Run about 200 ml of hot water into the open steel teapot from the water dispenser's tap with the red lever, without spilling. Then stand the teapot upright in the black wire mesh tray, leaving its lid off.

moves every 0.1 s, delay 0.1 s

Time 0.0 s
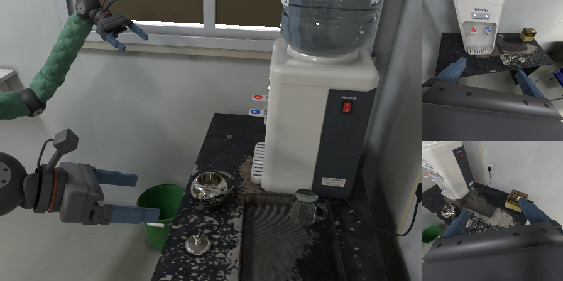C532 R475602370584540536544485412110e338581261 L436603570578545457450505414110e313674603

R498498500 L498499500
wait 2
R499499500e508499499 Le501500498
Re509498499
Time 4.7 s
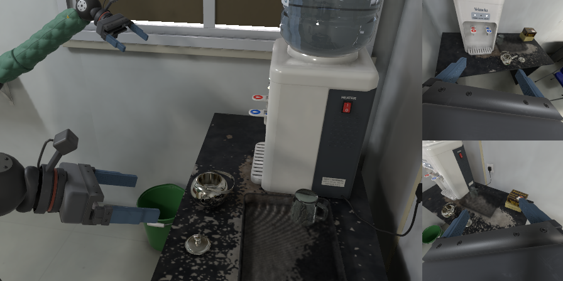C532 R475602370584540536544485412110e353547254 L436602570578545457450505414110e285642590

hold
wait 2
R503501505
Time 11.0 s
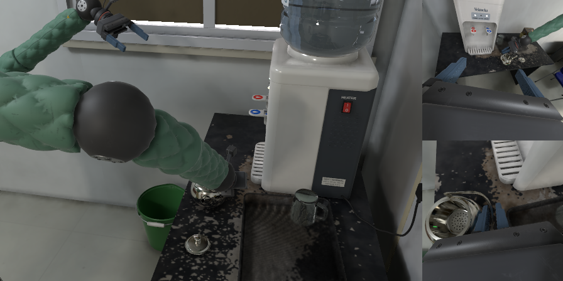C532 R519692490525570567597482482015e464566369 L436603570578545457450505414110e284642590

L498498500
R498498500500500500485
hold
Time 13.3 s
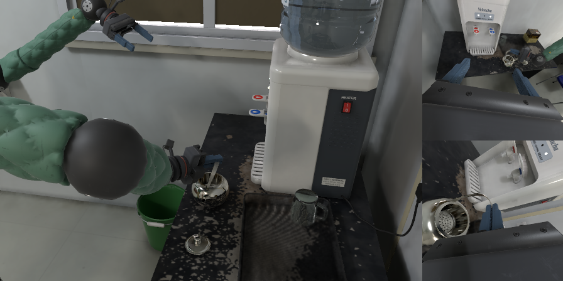C532 R507667492581516557523403496002e462578362 L444603569579547461454504411095e292640589

R480498504495499474500 L547501489501490505486e550492484
R480500503495499475500 L547502489500490505500e550492482
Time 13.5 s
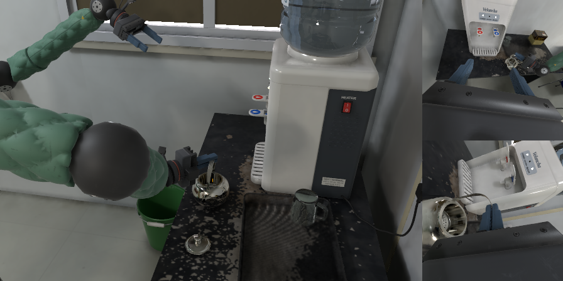C532 R502666493583498556497400501002e462583369 L457603567580551468462502408071e306638586

R482500503496500477500 L547504489500490505487e550490481
R484500502496500481500e498520518 L546505490501491505500e548489480
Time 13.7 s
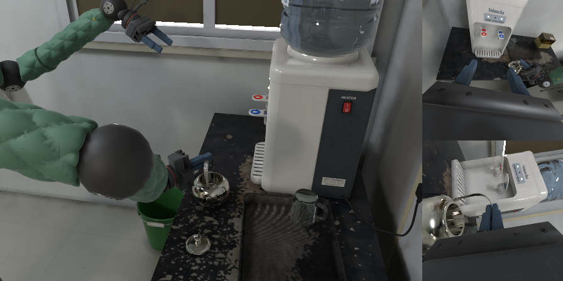C532 R499666493581487557482402503002e462585371 L465604565580553472467501406067e311637584

R489491502497500488500e498512507 L547507490501491504486
R495476501 L546510489501491504500
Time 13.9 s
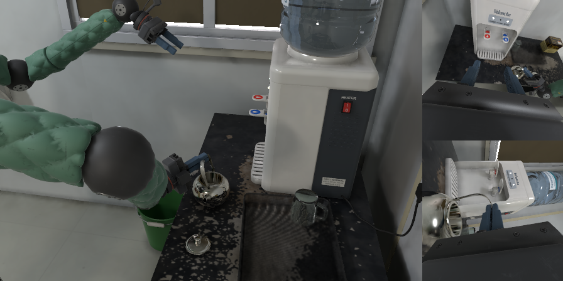C532 R496666494579477557468405506002e461588374 L476606563579557478473500404054e321634580

R502466508500500500500 L545511489501491504487
R508470520500500501500 L544512490501491504500
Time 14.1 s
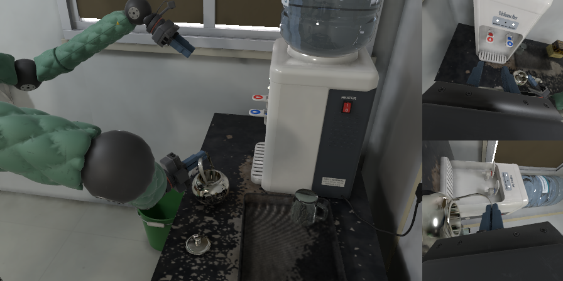C532 R496661494578475558465407507002e462585371 L489609560579560484481500402030e334631574

R513479534 L544516490501492504487
R518490545500500500500e503503542 L545517491501492504500
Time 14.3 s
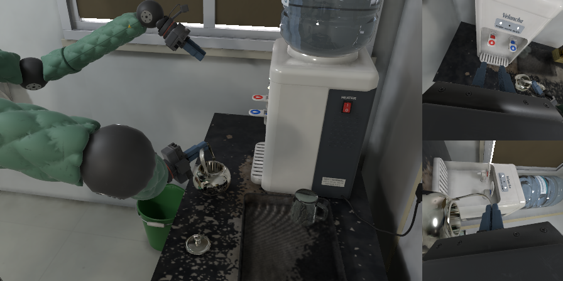C532 R498655500578476557466406507002e462584375 L499612558577562490487500401017e342627569

R520497549e501507548 L542516492500492504493
R520498549e499509549 L537514492500493504500
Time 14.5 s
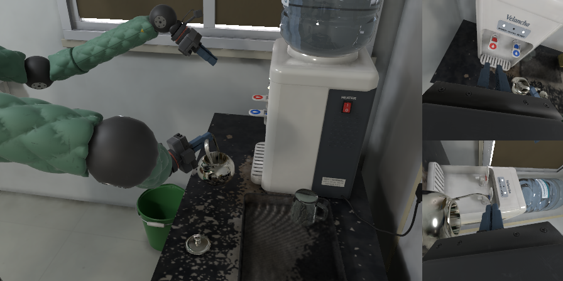C532 R501654507578476558466406506002e463584380 L507615556576564493491500400014e347626566

R519498548 L529510493501494503495
R518498548500499500500 L518507495501496501500
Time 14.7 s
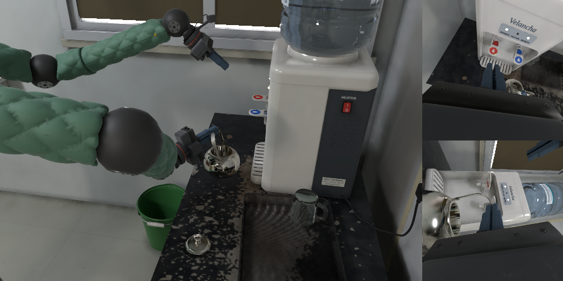C532 R507654521578475557466406506002e462586394 L518620554574567497497499400000e357621558

R518498548 L509501497500498500500
R518498548e490513552 L502500499500499500500
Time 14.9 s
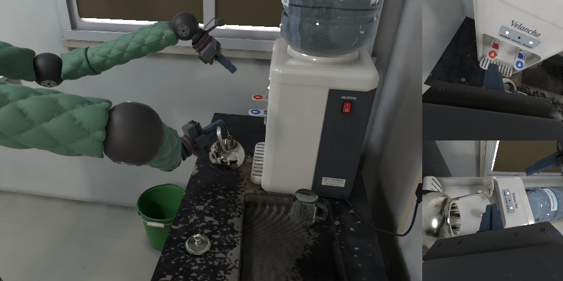C532 R512654531578475558466406506002e461588403 L521621553573568500500500400000e359619557

R518499546e488513552
R516499539
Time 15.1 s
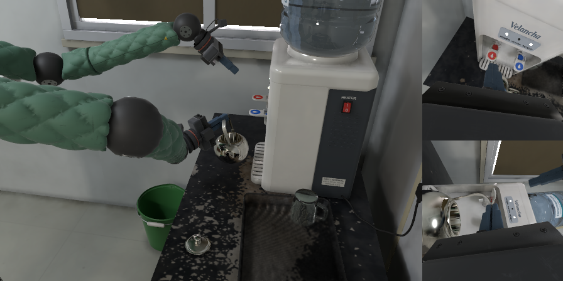C532 R515654539577475558466406506002e460588408 L522621553573568500500500400000e359619556

R512499530
R508498520
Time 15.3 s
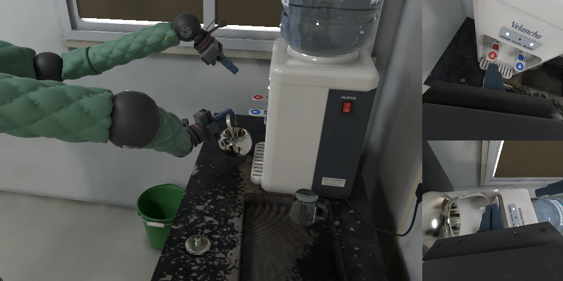C532 R519655548578475558466406506002e458590416 L522621553573568500500500400000e359619556

R504498511
L498497499
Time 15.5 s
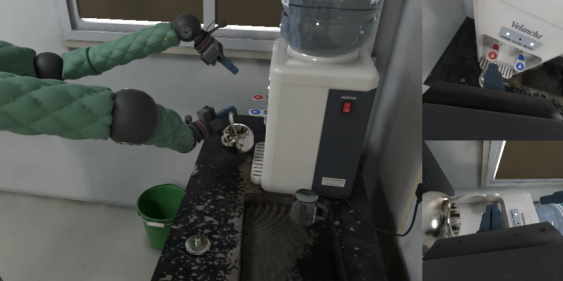C532 R521655553578476558466406506002e457591420 L522621553573568500500500400000e359619556

hold
R499498500
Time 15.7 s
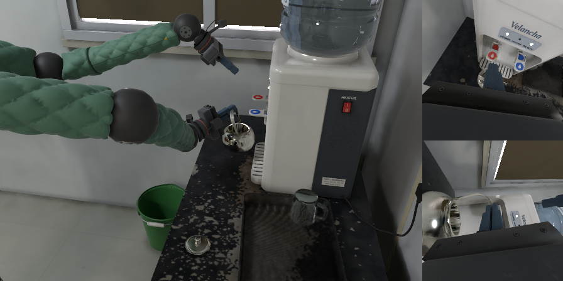C532 R521655554578476558466406506002e456591421 L522621553573568500500500400000e359619556

hold
hold
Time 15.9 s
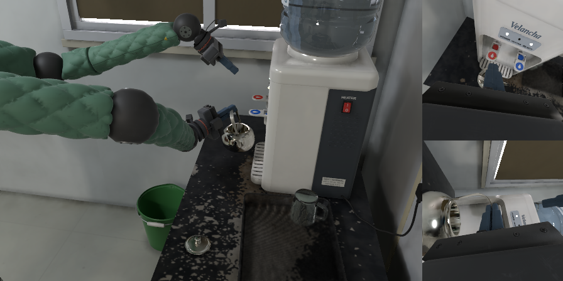C532 R521655554578476558466406506002e456591421 L522621553573568500500500400000e359619556

R498498500 L498498500
L497497500
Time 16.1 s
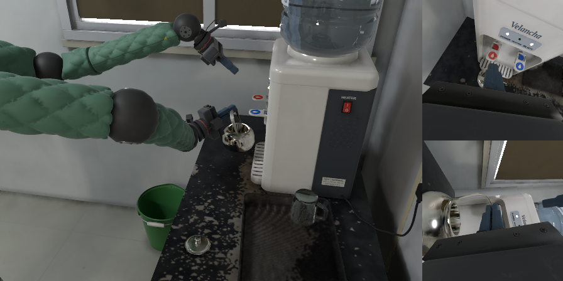C532 R521655554578476558466406506002e456592422 L522621553573568500500500400000e359619556

L497496500
hold
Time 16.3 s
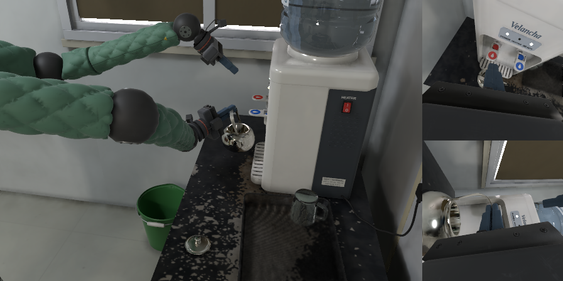C532 R521655554578476558466406506002e456592422 L522621553573568500500500400000e359619556

hold
hold
R503498501 L503502500
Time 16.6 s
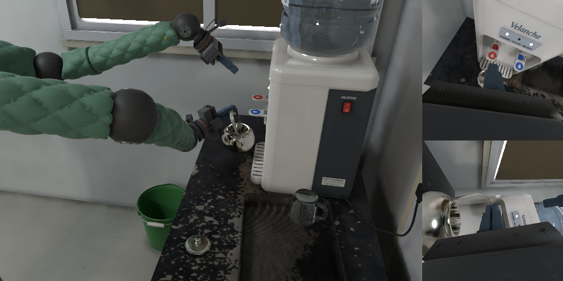C532 R521655554578476558466406506002e456592422 L521621553573568500500500400000e359619556

R509498501500499500500 L509506500
R516499501500498501500 L516511499
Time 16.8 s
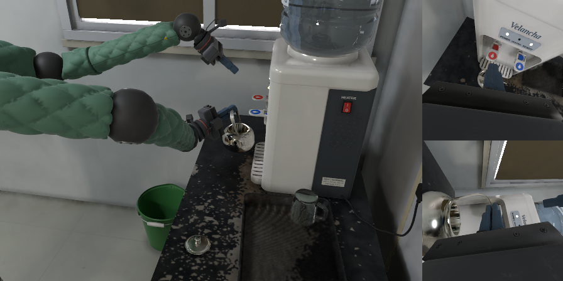C532 R522655554578476558466406506002e456592422 L523622553573568500500500400000e360618555

R520499502499498501500 L520514499
R523499503499498501500 L522515498
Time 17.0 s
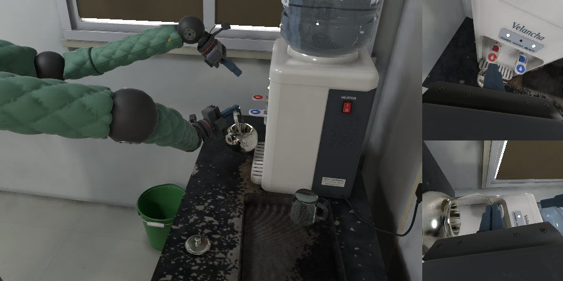C532 R527655555577476559467406505002e456592423 L527625553573568500500500400000e364616552

R523499502499498501500 L522515499
R520499501499499501500 L521515499
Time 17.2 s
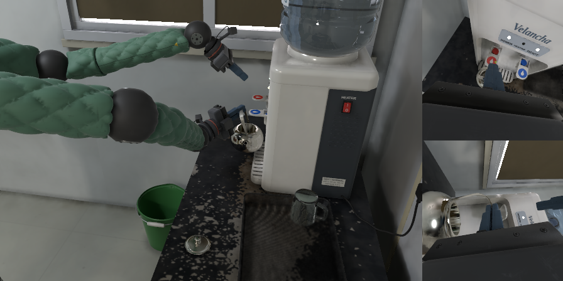C532 R531655555576477560468406505002e455592424 L531628553573568500500500400000e365615550

R518499500500499501500 L520513499
R514500499 L515510499
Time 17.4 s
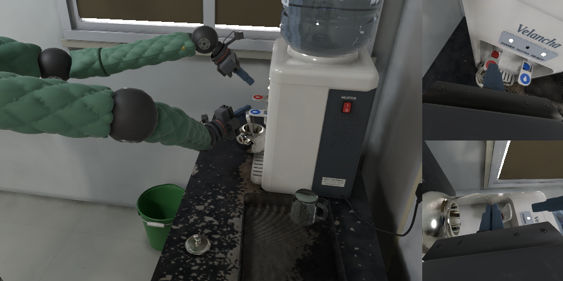C532 R537656556576478562469405505002e455593426 L538633553573568500500500400000e371609544

R511501497 L510506499
R508501498 L504503500500500500500
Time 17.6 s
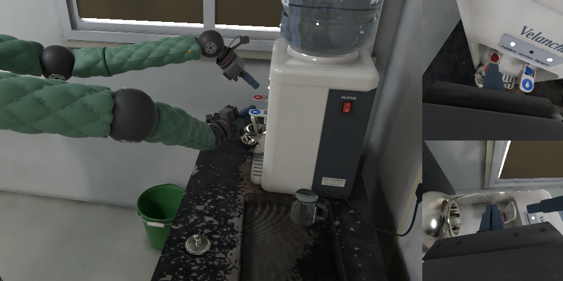C532 R540656556576478562469405505002e454593426 L541635553573568500500500400000e373608542

R506500499
R503499500
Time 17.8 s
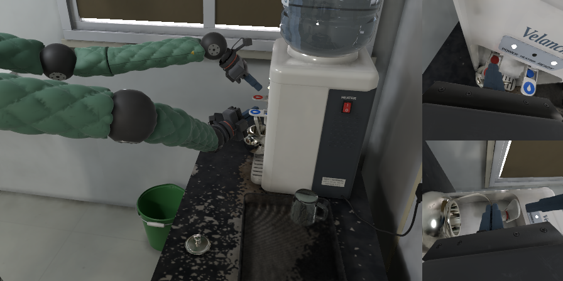C532 R542657555576479562469405505002e454594427 L543636552573568500500500400000e375606541

hold
hold
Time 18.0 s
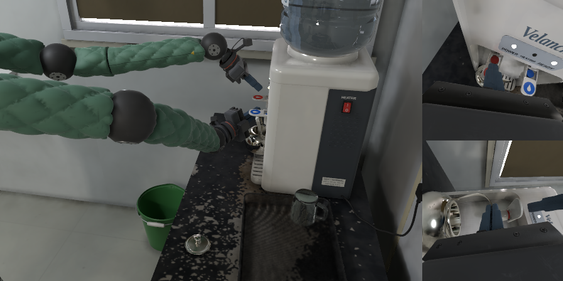C532 R543658555576479562469405505002e453595427 L543636553573568500500500400000e375606541

R498497499
hold
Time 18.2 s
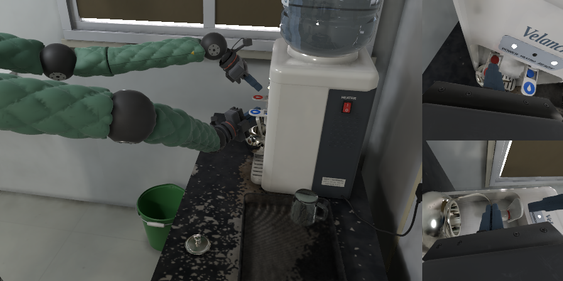C532 R543658555576479562469405505002e453595427 L543636552573568500500500400000e375606541

L497502500
L497508500
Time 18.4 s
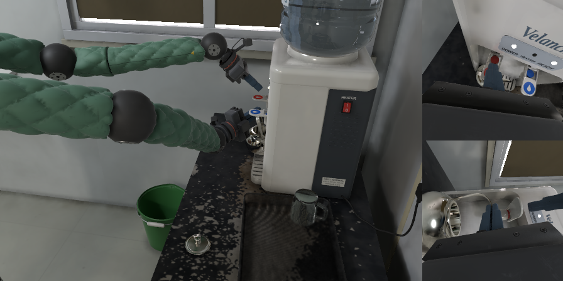C532 R543657555576479562469405505002e454595427 L543636552573568500500500400000e375606541

L497513500
L498514500
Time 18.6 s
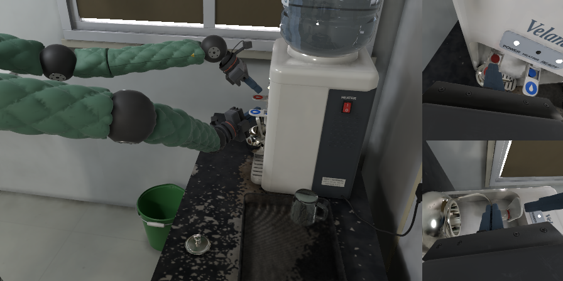C532 R543657555576479562469405505002e454595427 L543639552573568500500500400000e375607540

L498513500
L498512500
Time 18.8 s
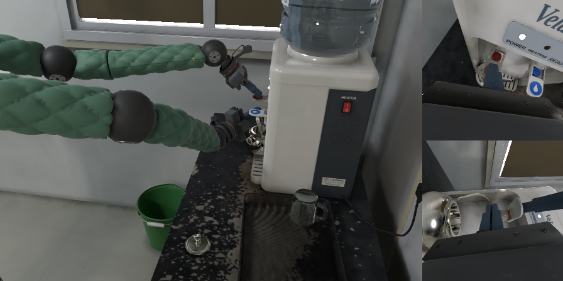C532 R543657555576479562469405505002e454595427 L543643552573568500500500400000e375608539

L497512500
L497511500
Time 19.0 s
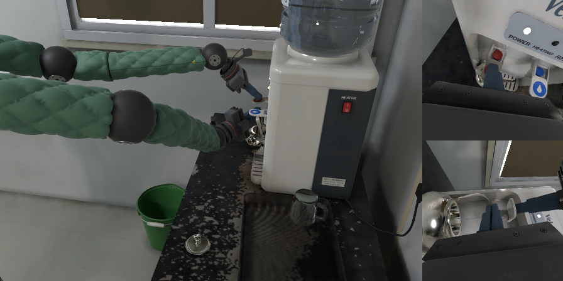C532 R543657555576479562469405505002e454595427 L543646552574568500500500400000e375608538

L497507500
hold
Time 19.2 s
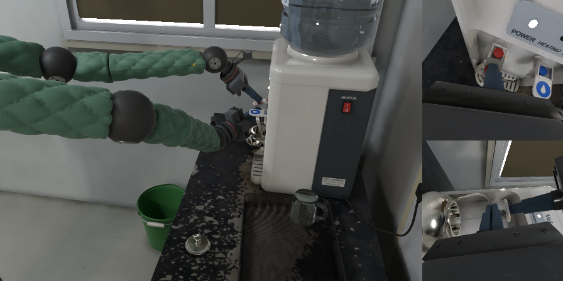C532 R543657555576479562469405505002e453595427 L543648552574568500500500400000e375608538

hold
hold
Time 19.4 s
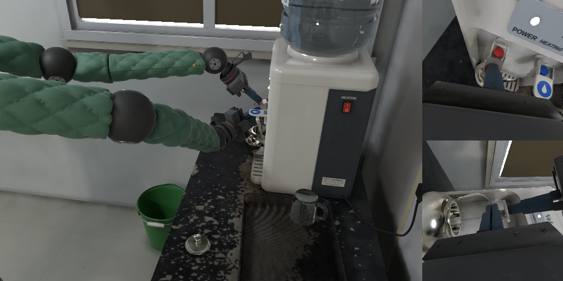C532 R543657555576479562469405505002e453595427 L543648552574568500500500400000e375608537

hold
hold
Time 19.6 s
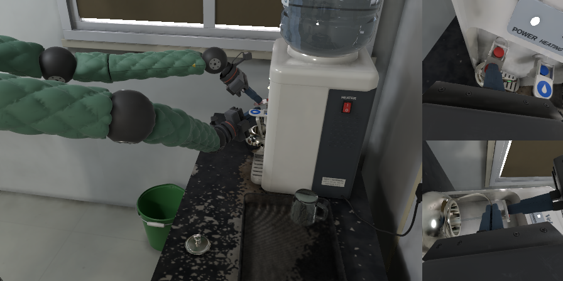C532 R543657555576479562469405505002e453595427 L543648552573568500500500400000e375608537

hold
hold
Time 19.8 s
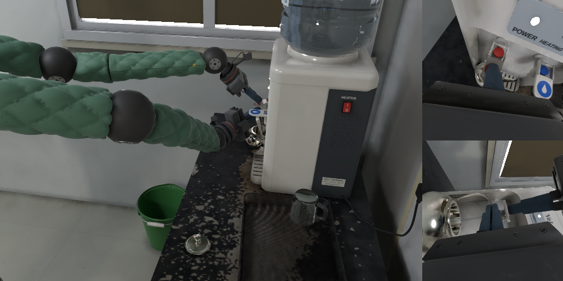C532 R543657555576479562469405505002e453595427 L543648552573568500500500400000e375608537

hold
hold
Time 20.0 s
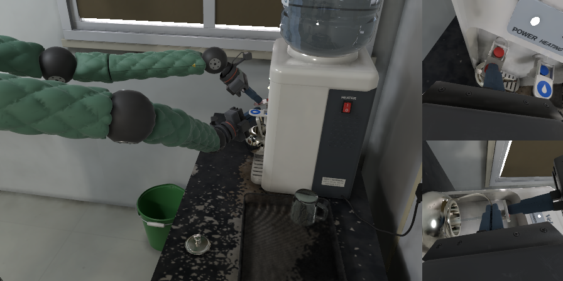C532 R543657555576479562469405505002e453595427 L543648552573568500500500400000e375608537

hold
hold
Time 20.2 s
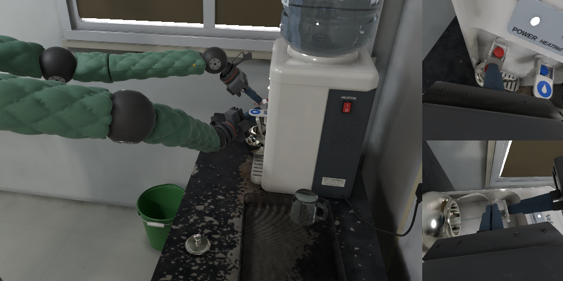C532 R543657555576479562469405505002e453595427 L543648552573568500500500400000e375608537

hold
hold
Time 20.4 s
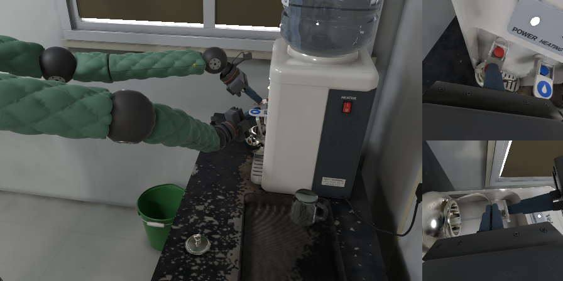C532 R543657555576479562469405505002e453595427 L543648552573568500500500400000e375608537

hold
hold
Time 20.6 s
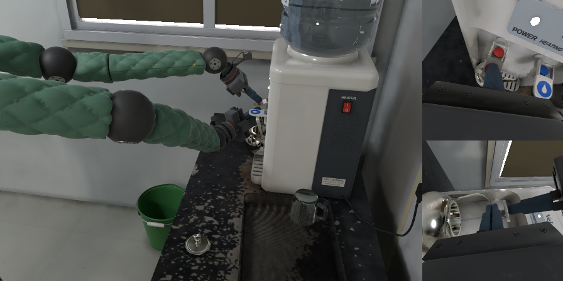C532 R543657555576479562469405505002e453595427 L543648552573568500500500400000e375608537

hold
hold
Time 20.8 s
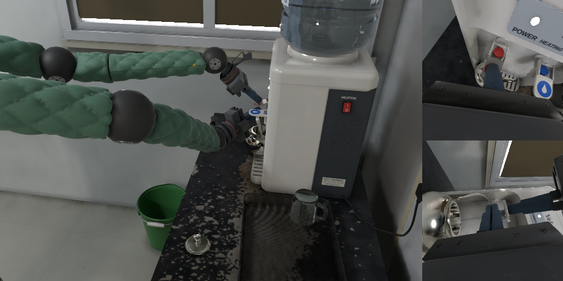C532 R543657555576479562469405505002e453595427 L543648552573568500500500400000e375608537

hold
hold
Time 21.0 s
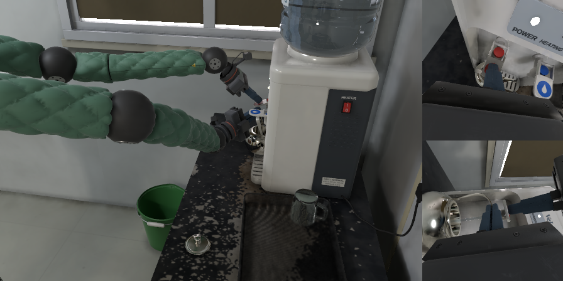C532 R543657555576479562469405505002e453595427 L543648552573568500500500400000e375608537

hold
hold
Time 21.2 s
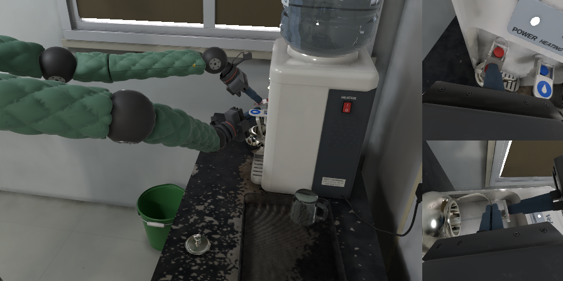C532 R543657555576479562469405505002e453595427 L543648552573568500500500400000e375608537

hold
hold
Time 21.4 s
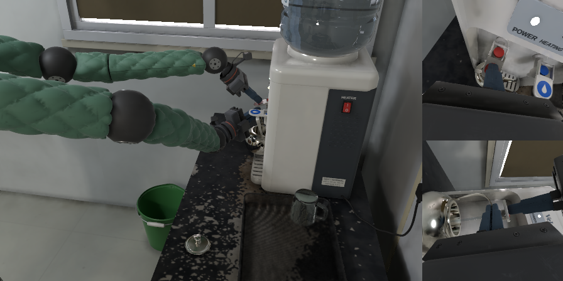C532 R543657555576479562469405505002e453595427 L543648552573568500500500400000e375608537

hold
hold
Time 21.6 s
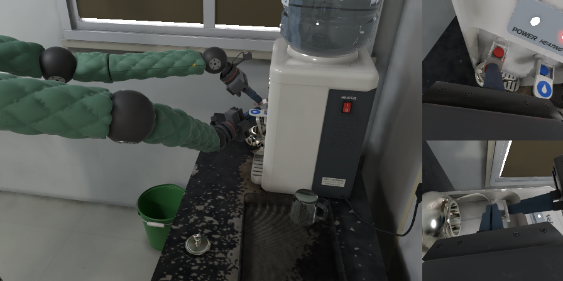C532 R543657555576479562469405505002e453595427 L543648552573568500500500400000e375608537

hold
hold
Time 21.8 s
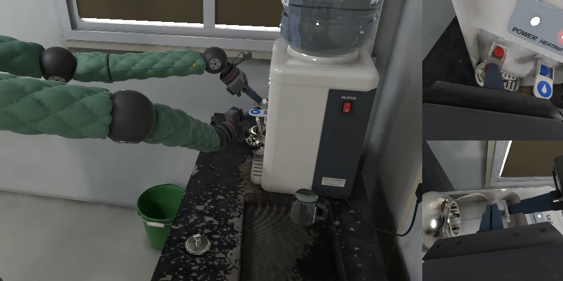C532 R543657555576479562469405505002e453595427 L543648552573568500500500400000e375608537

hold
hold
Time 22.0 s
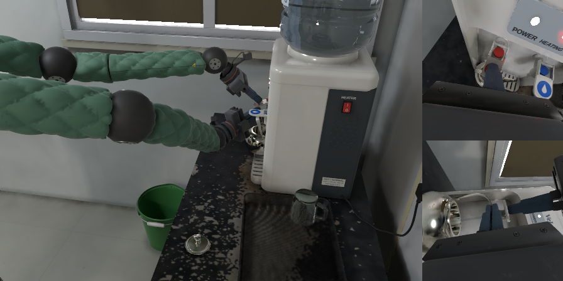C532 R543657555576479562469405505002e453595427 L543648552573568500500500400000e375608537

hold
hold
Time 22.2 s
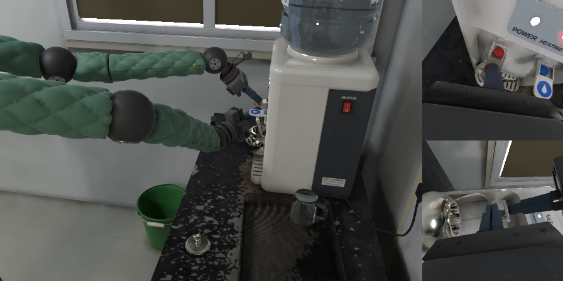C532 R543657555576479562469405505002e453595427 L543648552573568500500500400000e375608537

hold
hold
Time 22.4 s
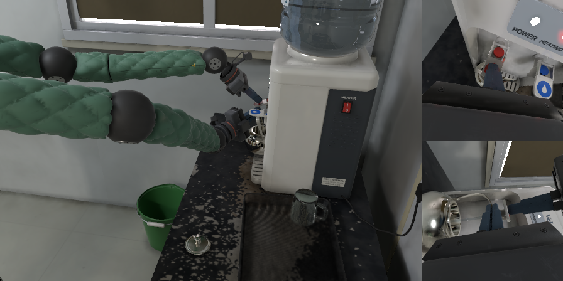C532 R543657555576479562469405505002e453595427 L543648552573568500500500400000e375608537

hold
hold
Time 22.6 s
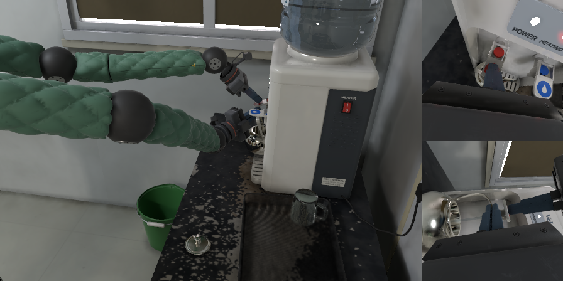C532 R543657555576479562469405505002e453595427 L543648552573568500500500400000e375608537

hold
hold
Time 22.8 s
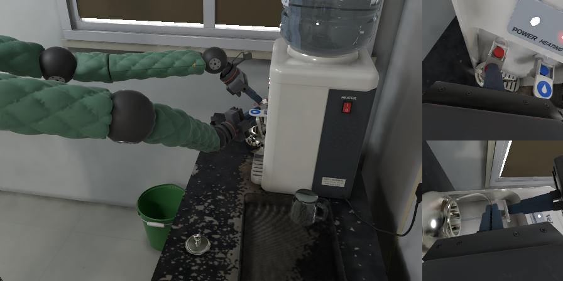C532 R543657555576479562469405505002e453595427 L543648552573568500500500400000e375608537

hold
hold
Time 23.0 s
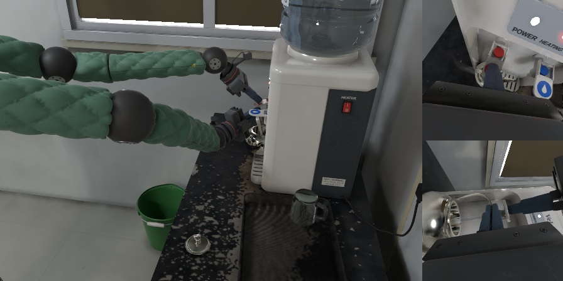C532 R543657555576479562469405505002e453595427 L543648552573568500500500400000e375608537

hold
hold
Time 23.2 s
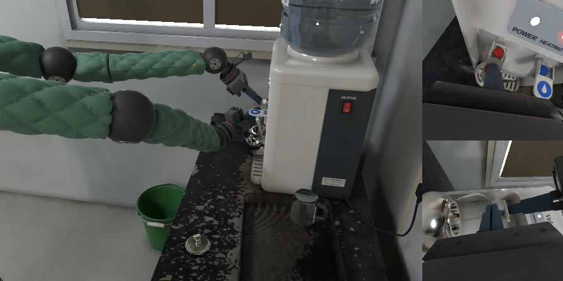C532 R543657555576479562469405505002e453595427 L543648552573568500500500400000e375608537

hold
hold
